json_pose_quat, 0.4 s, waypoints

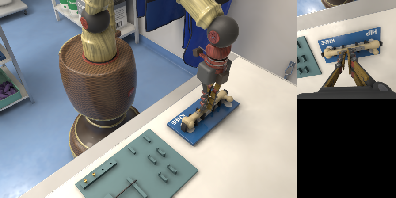R 635 -196 80, 0 -1 -100, 46 89 0, 7. Base. Camera 757 -825 730, -34 61 -72, 88 48 0
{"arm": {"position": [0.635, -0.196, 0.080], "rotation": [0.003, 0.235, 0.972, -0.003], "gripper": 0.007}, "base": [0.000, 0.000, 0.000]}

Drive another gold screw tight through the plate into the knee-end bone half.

{"arm": {"position": [0.635, -0.196, 0.079], "rotation": [0.004, 0.242, 0.970, -0.003], "gripper": 0.022}}
